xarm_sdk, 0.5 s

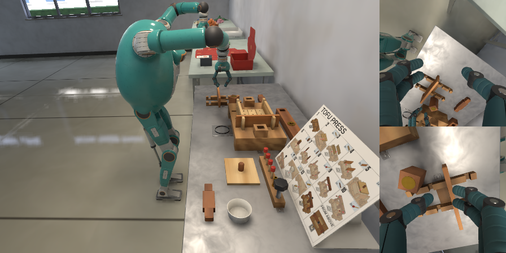R 413 -21 893, 0 1 -100, -97 24 1, 29, tips 0 -23 145, 12 23 147, -12 23 146. L 310 332 1067, 0 0 -100, 86 51 0, 60, tips 0 39 146, 12 -38 147, -12 -38 147. Base. Camera 290 -1419 1418, -6 86 -51, 100 4 -5
right.set_servo_cartesian([413.2, -20.9, 892.5, 179.6, 0.6, -103.8])
right.set_gripper_position(198)
right.move_thumb(0.0, -23.5, 145.1)
right.move_index(11.5, 23.0, 146.7)
right.move_middle(-11.5, 23.0, 146.5)
left.set_servo_cartesian([309.5, 332.5, 1067.3, -179.8, 0.0, 120.7])
left.set_gripper_position(406)
left.move_thumb(0.0, 39.1, 145.8)
left.move_index(11.5, -38.3, 146.5)
left.move_middle(-11.5, -38.2, 147.0)
base.move(0.0, 0.0, 0.0)

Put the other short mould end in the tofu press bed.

right.set_servo_cartesian([389.7, 44.1, 856.1, 179.4, 0.8, -90.6])
right.set_gripper_position(200)
right.move_thumb(0.0, -23.6, 145.1)
right.move_index(11.5, 22.6, 146.6)
right.move_middle(-11.5, 22.6, 146.4)
left.set_servo_cartesian([309.6, 332.5, 1067.3, -179.9, 0.0, 120.7])
left.set_gripper_position(409)
left.move_thumb(0.0, 39.0, 145.8)
left.move_index(11.5, -37.5, 147.2)
left.move_middle(-11.5, -37.7, 147.1)
